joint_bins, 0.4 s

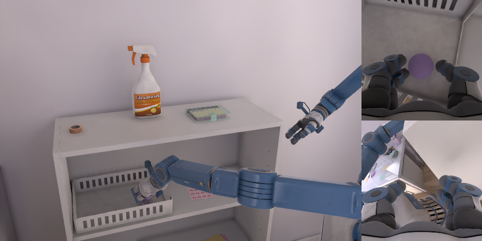R joints 5 -6 -35 141 51 58 -9, 312 -209 990, 44 76 -47, 52 -64 -56, 57, tips 0 -40 116, 15 39 118, -15 39 118. L joints 17 81 48 41 -63 37 77, 780 123 796, 58 -28 -76, -47 -88 -3, 50, tips 0 36 116, 16 -36 117, -15 -36 117. Torso joints 85. Camera 223 965 1482, 41 -83 -37, -90 -44 0

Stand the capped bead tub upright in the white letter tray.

128 129 127 128 128 128 127 127 128 128 128 128 128 128 128 128 128 168 72 121 231 103 89 185 132 128 129 128 128 128 128 128 128 128 128
